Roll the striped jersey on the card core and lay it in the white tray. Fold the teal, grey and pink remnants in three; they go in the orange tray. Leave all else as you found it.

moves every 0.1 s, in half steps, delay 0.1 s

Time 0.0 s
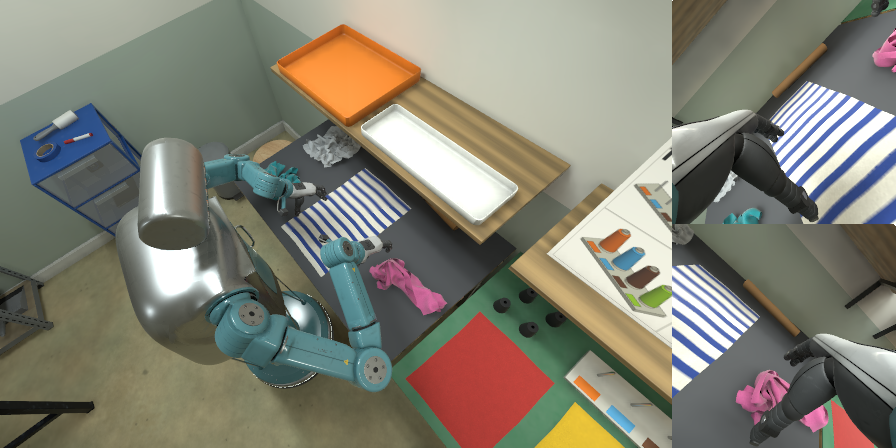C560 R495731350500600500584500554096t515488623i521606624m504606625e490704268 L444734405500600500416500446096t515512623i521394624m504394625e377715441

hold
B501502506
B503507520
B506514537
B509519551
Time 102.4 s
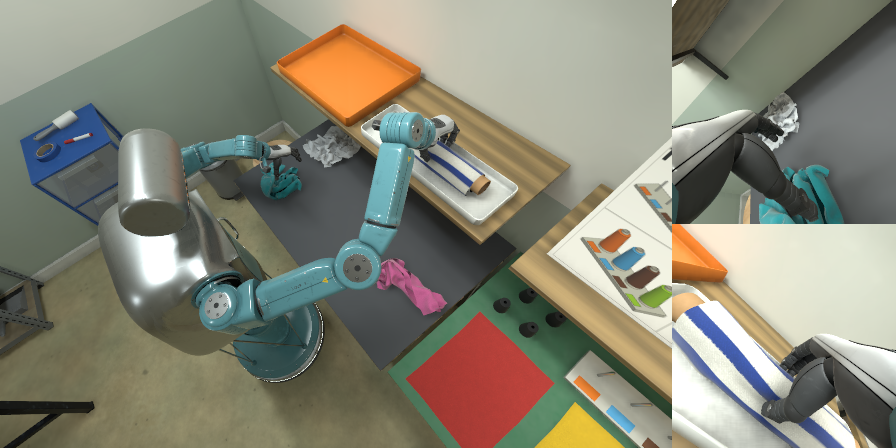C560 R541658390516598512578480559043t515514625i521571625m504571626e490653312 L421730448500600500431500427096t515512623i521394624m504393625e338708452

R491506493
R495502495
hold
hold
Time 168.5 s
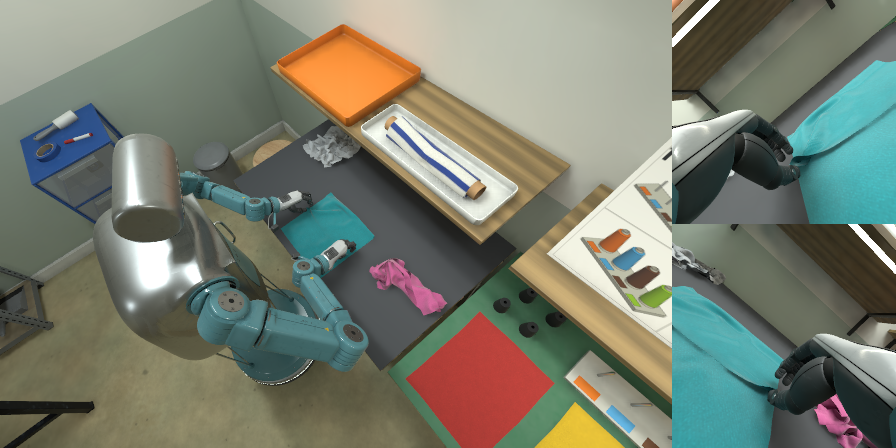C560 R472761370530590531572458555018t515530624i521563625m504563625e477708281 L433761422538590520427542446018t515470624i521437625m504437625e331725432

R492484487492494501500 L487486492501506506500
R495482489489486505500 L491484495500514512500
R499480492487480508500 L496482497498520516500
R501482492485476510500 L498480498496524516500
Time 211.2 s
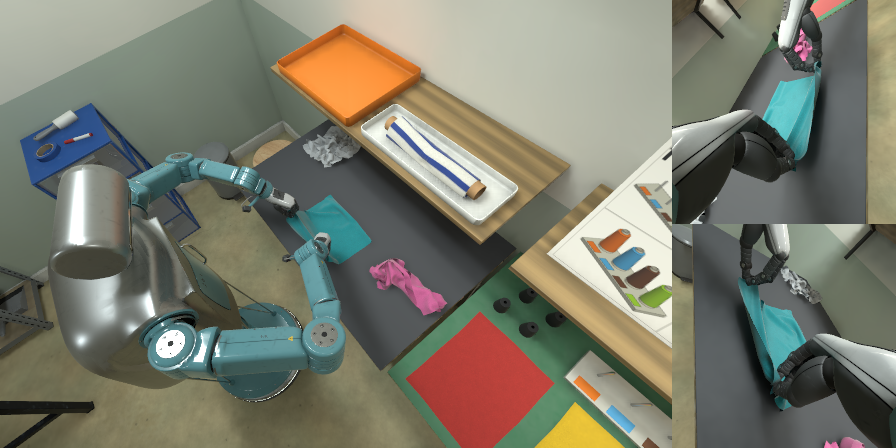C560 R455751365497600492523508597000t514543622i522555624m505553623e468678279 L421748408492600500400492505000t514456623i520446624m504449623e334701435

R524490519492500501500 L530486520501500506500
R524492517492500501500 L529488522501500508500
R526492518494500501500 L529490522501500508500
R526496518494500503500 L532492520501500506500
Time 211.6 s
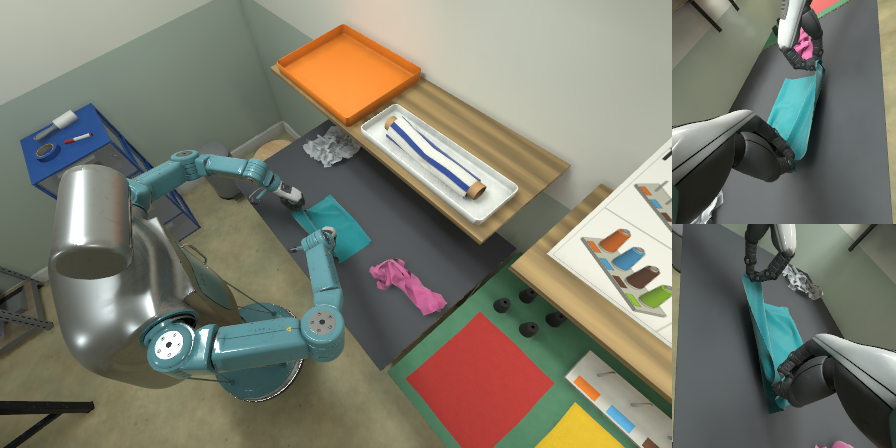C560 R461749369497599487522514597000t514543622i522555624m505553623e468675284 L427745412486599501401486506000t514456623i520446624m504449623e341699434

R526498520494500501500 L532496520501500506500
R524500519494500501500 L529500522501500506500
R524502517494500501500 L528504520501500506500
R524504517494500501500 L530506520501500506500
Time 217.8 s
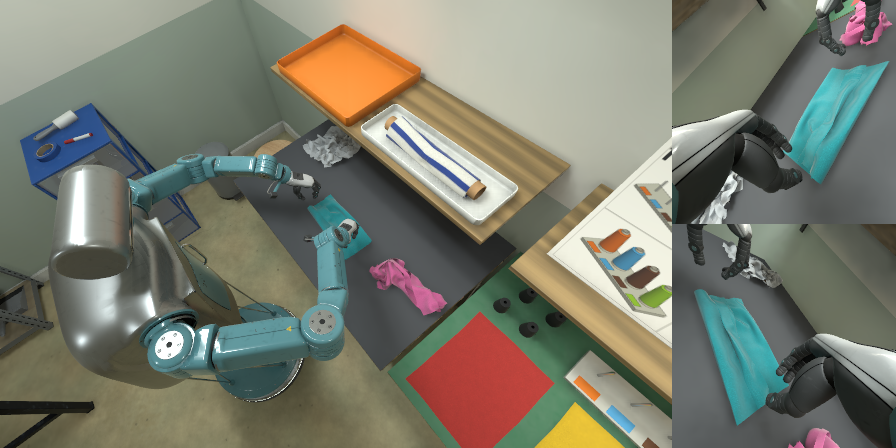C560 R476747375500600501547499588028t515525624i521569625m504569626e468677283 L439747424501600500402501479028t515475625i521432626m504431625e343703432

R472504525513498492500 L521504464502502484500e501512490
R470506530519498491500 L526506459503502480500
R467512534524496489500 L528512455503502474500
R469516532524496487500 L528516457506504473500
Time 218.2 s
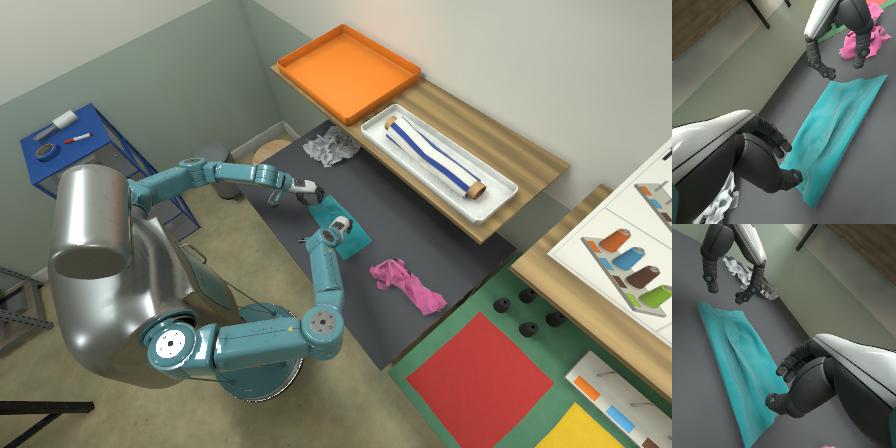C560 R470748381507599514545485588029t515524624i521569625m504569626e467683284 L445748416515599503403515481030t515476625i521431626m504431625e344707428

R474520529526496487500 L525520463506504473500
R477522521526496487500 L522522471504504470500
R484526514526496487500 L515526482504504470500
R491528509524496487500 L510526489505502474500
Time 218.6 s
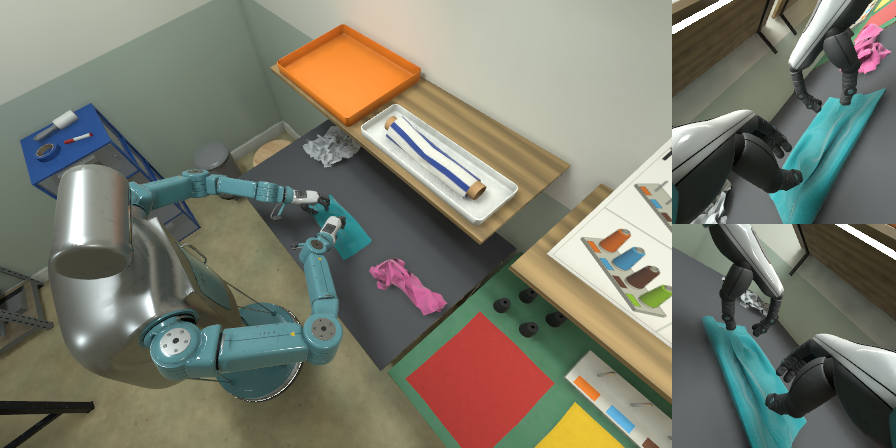C560 R465752387514594532540465585030t515524624i521569625m504569626e463695282 L451752410535593506408536485030t515476625i521431626m504431625e341715423

R497534504515498492500e481542491 L506532497504502484500
R502536502 L504534501
R504532503 L503532504
R504524503 L504524503
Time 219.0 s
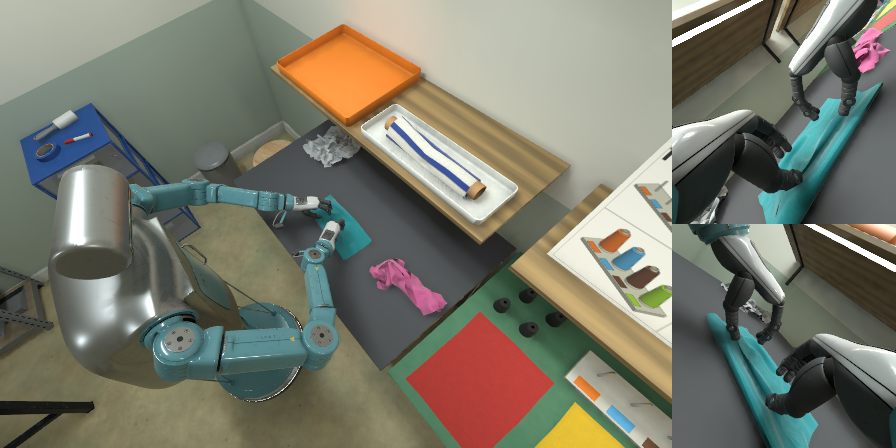C560 R465759388517591538538458582030t515524624i521569625m504569626e460702281 L452759410542591507410542486030t515476625i521431626m504431625e339720419

R502514500 L502514502
L500504500
hold
hold
hold
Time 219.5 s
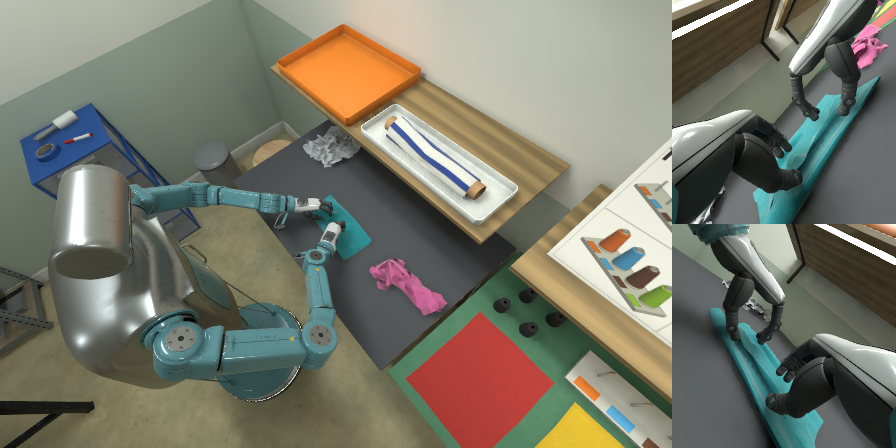C560 R466761388517591539538458582030t515524624i521569625m504569626e459703281 L452761410542591507410542486030t515476625i521431626m504431625e339720418

R506500503 L505500505
R511500508500500498500 L509500507
R515498510 L511500510
R513498510 L511500510498500500500
R513498510 L513500510
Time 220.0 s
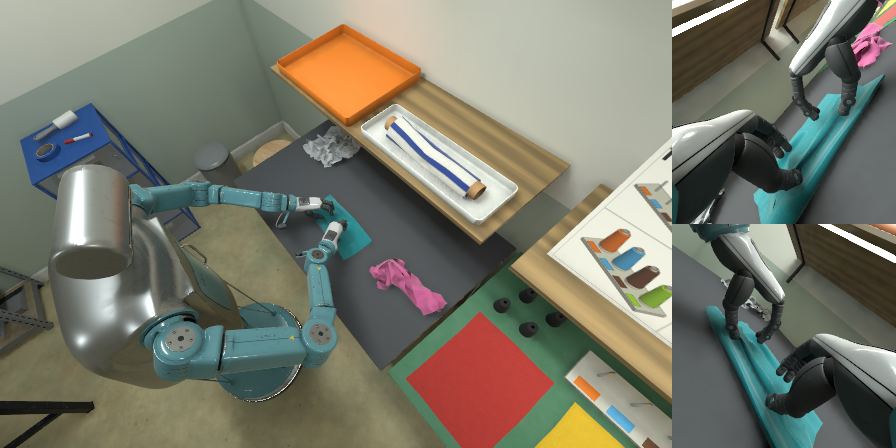C560 R468761389518591539538458582030t515524624i521569625m504569626e459703283 L454761412542591507410542486030t515476625i521431626m504431625e341719418

R513498510 L513500508
R513498508 L511500508
R511500508 L511500508
R507500505
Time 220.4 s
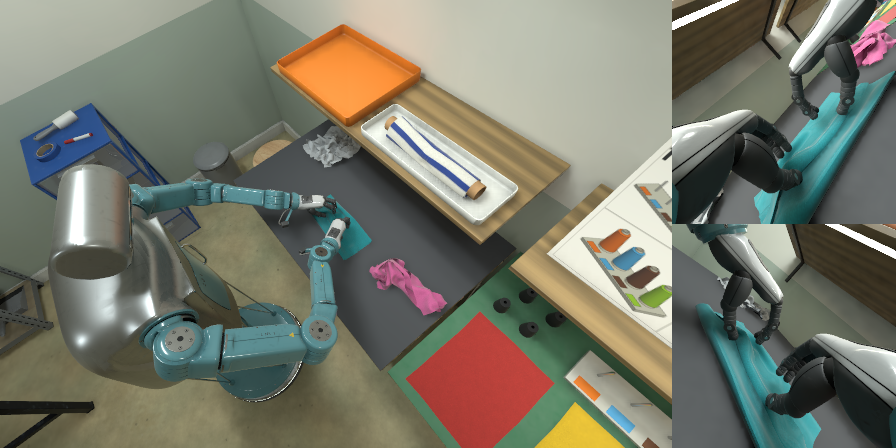C560 R471761391518591539538457582030t515524624i521569625m504569626e459702285 L457761413542591506410542486030t515476625i521431626m504431625e344718418

R504500503
hold
hold
R503502504498502500500 L505498505500498500500
R509504507 L511498508
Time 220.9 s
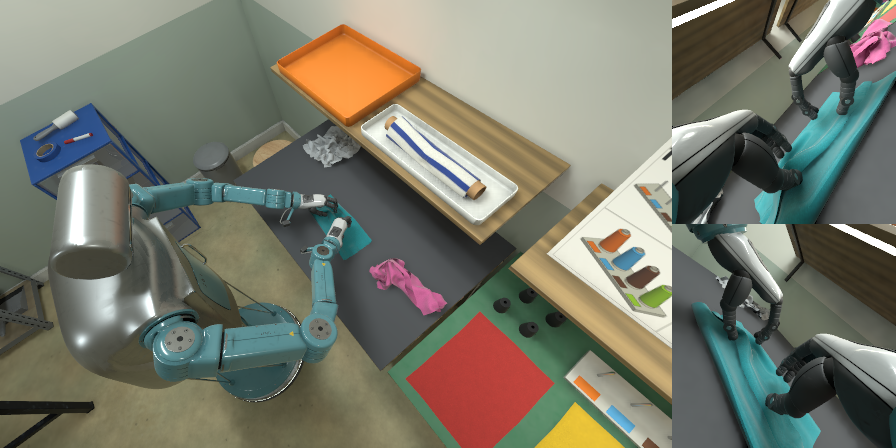C560 R471761392518591538538458582030t515524624i521569625m504569626e459702286 L457761414542591506411542486030t515476625i521431626m504431625e344718418

R513504510 L515498510
R513502510 L515500508
R513500510 L513498508
R513500510 L513498510
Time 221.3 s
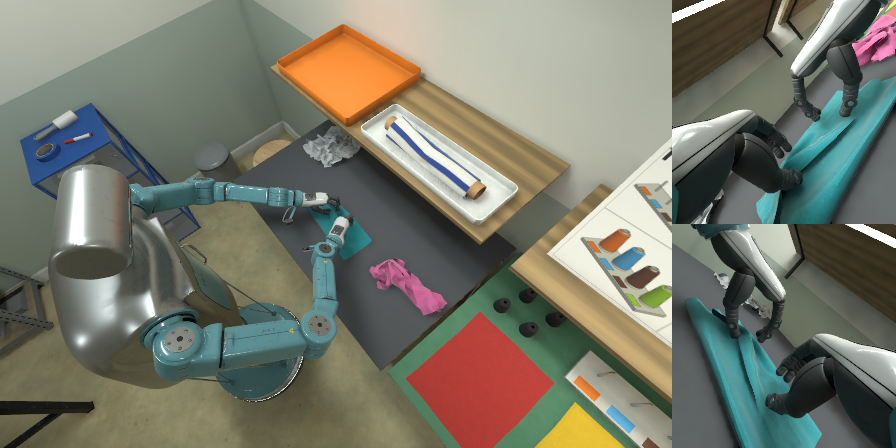C560 R474761394518591538539458582030t515524624i521569625m504569626e459702288 L460760416542591507411542485030t515476625i521431626m504431625e347717418

R513500510 L513500512
R513500510 L513500510
R515500508 L513498510
R513500508 L513498508
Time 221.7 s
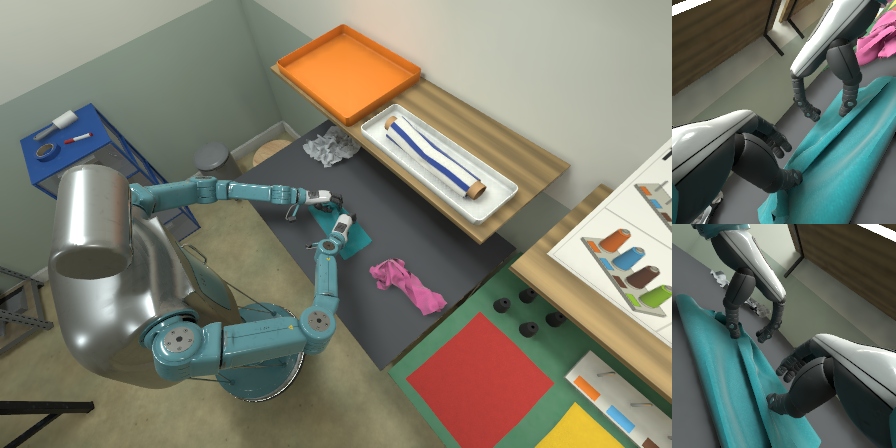C560 R477761396518591538539458582030t515524624i521569625m504569626e458701290 L463760418542591507411542485030t515476625i521431626m504431625e350715418

R507500505 L507500505
R504500503
L500500502
hold
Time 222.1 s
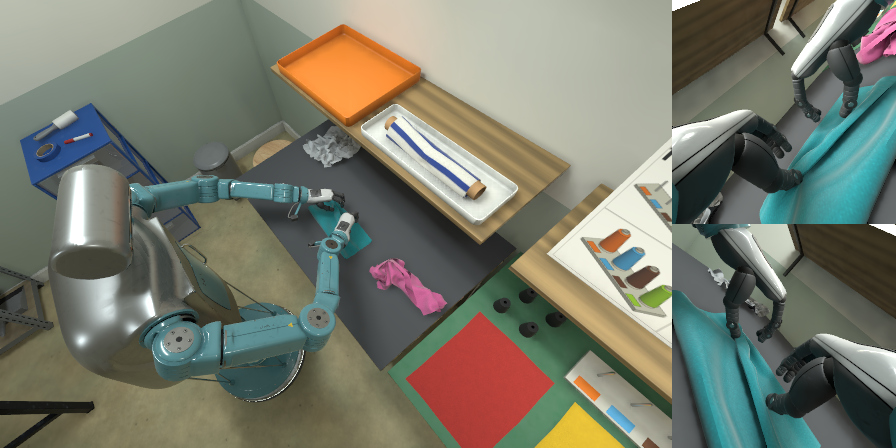C560 R478761397518591538539458582030t515524624i521569625m504569626e458701291 L464760419542591507411542485030t515476625i521431626m504431625e351715418

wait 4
R504490503 L506500503
R508482503 L512500504502502500500
R508478503502500500500e510480501 L516500504
R504480501 L513502506
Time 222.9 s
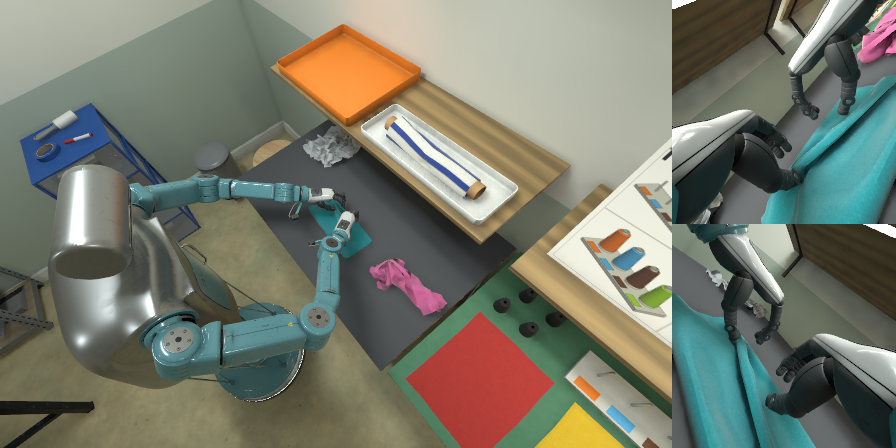C560 R479759398518591538539458582030t515524624i521569625m504569626e459699292 L466760420542591507410542486030t515476625i521431626m504431625e353713418

R502480500 L513500506
R500484498 L512500504
R497484496 L512500504
R495486491 L512498504
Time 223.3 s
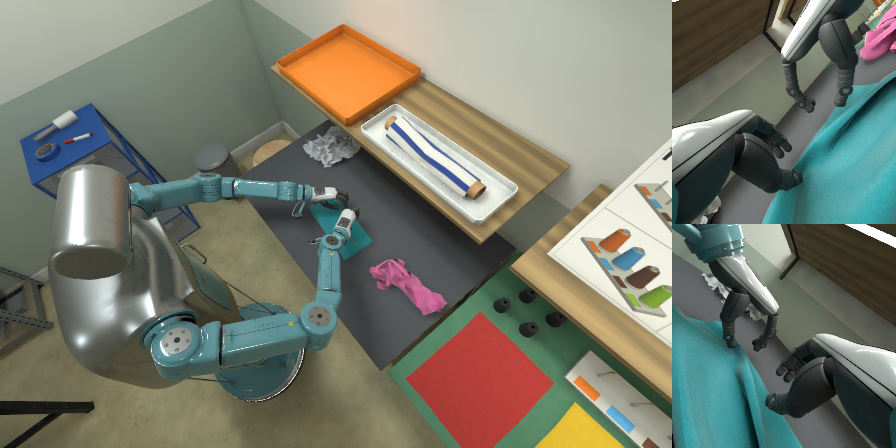C560 R479755398518590538539457582030t515524624i521569625m504569626e461696291 L468760421542591507410542486030t515476625i521431626m504431625e356712418

R492486487 L509498505
R490488483 L510500503
R486488482 L510500503
R485492480 L508498503
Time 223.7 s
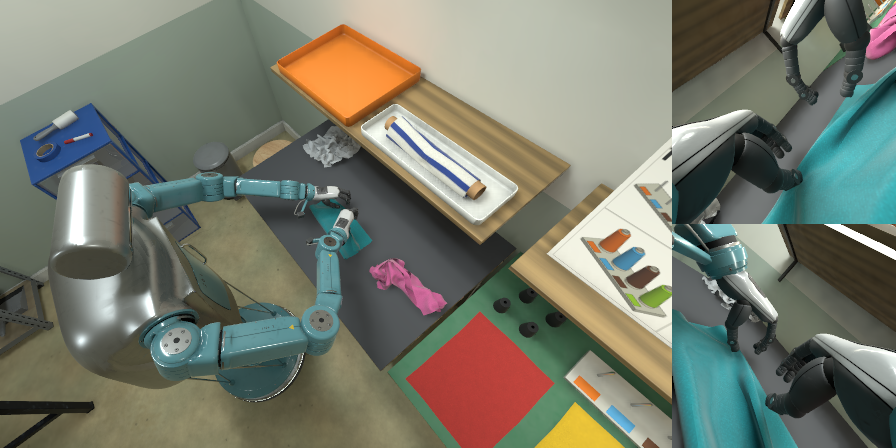C560 R478752394518590538539457582030t515524624i521569625m504569626e462695287 L471760422542591507410542486030t515476625i521431626m504431625e359711417

R490494487 L504500503
L502500500
hold
hold
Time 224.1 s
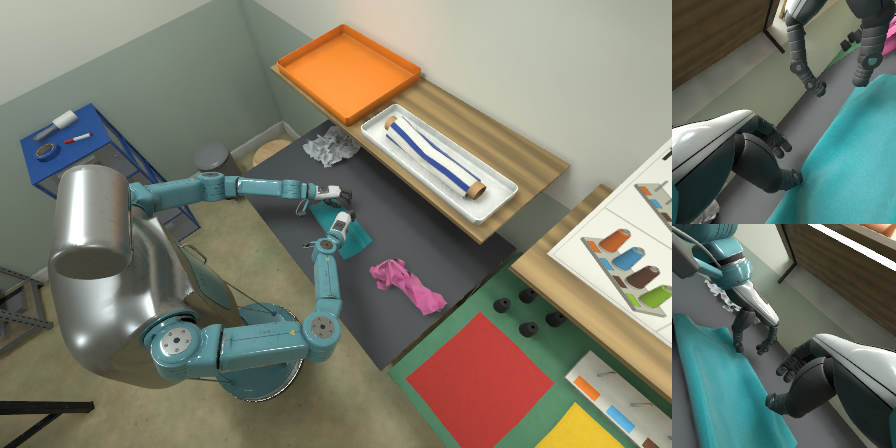C560 R476751392518590538539457582030t515524624i521569625m504569626e463695285 L471760422542591507410542486030t515476625i521431626m504431625e359710417

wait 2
Ri500501500 L500500500
R504500503498502502500t500494500i500506500m500506500 L500494502500498502500t500505500i500495500m500495500
R508500503494506503500t500493500i500507500m500507500 L502486502499496506500t500507500i500493500m500493500
R511498506491512505500 L503478504499494508500e509480511
R515496506489516507500 L501476506497492510500
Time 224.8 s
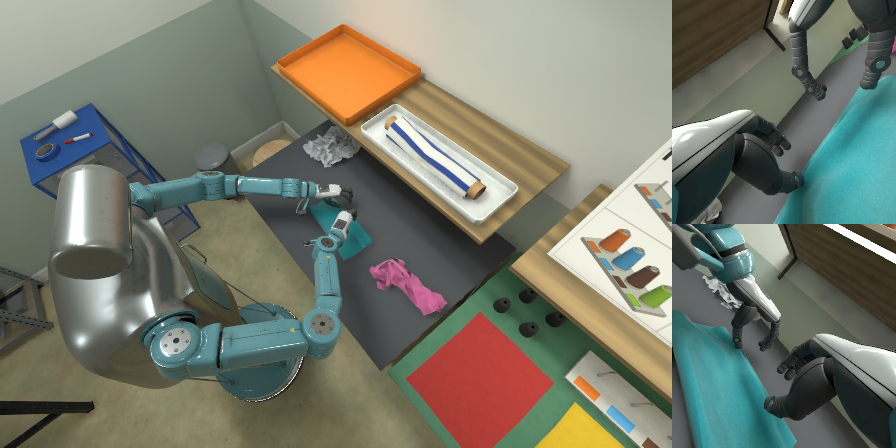C560 R477751393518592534543461582042t515519624i521575625m504576626e463693287 L472758422538592508409539484041t515481625i521425626m504425625e360708418

R518496504485518508500 L499478508496488514500
R516496504485518510500 L497482508496486516500
R516498504484518512500 L495488507494482517500
R514500502486516512500 L491492509493480519500
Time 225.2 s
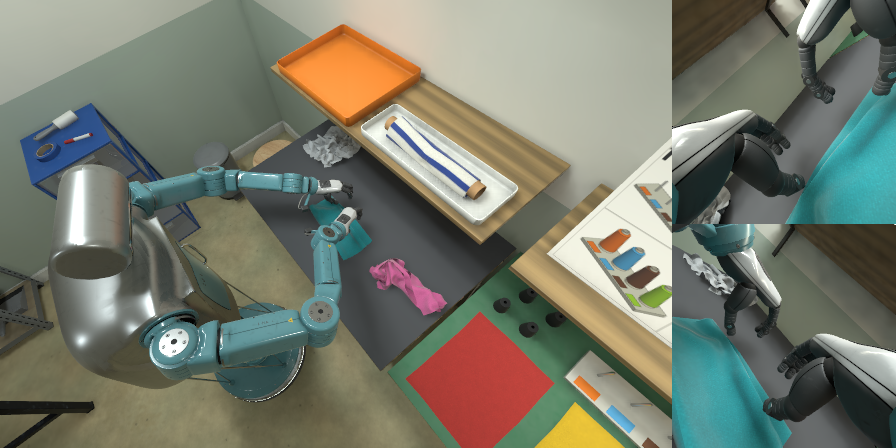C560 R481751393515596522556474579043t515518624i521576625m504576626e463688294 L470754424528596507408529473044t515482625i521424626m504424625e363705419

R514502502486516512500 L487494508493480519500
R514502500486516512500e497478534 L483494510493480519500
R514502500486516512500 L479494509491480519500
R512502500487516510500 L475496507491480519500
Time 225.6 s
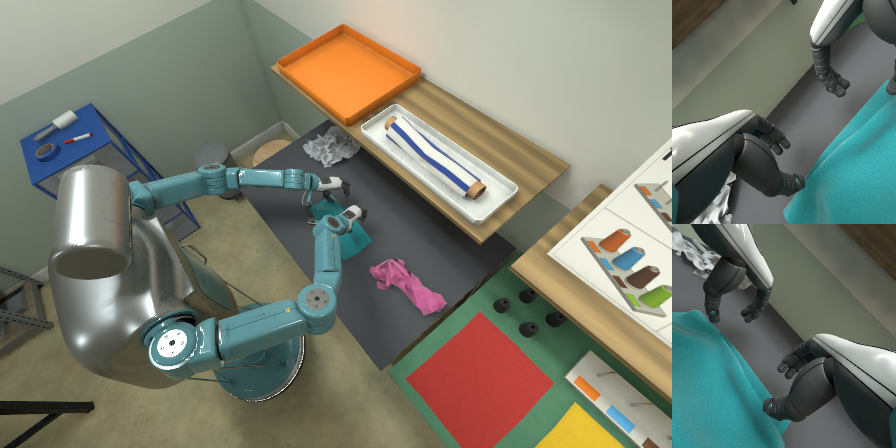C560 R483751393508599511567487573043t515518624i521576625m504576626e462684300 L466753426513599505410514458044t515482625i521424626m504424625e365702419

R508506499487516510500 L473498506494482517500
R508504497488514511500 L473498506494484515500
R506504497491510509500 L477500507496486514500
R504504499493506505500 L483500506497490510500
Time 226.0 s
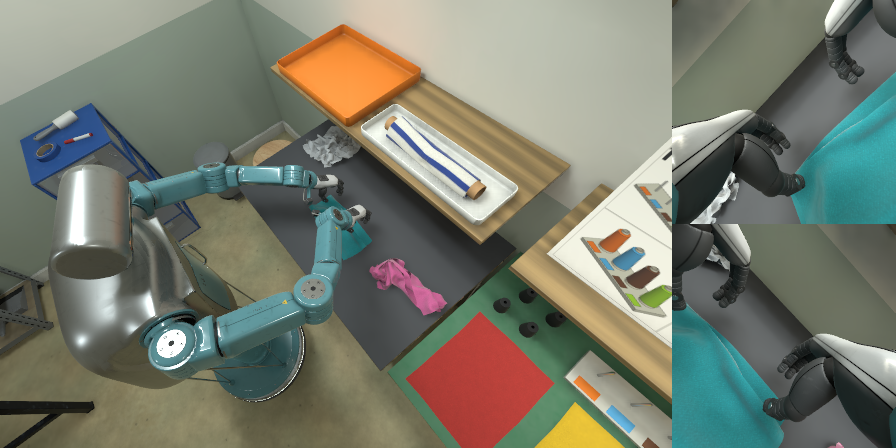C560 R485752392501600502574498567043t515518624i521576625m504576626e461683305 L460753427502600501415502447044t515482625i521424626m504424625e365701419

hold
hold
hold
R500506500t500497500i500503500m500503500 L500504500t500499500i500501500m500501500
R500512498500502500500 L500510500
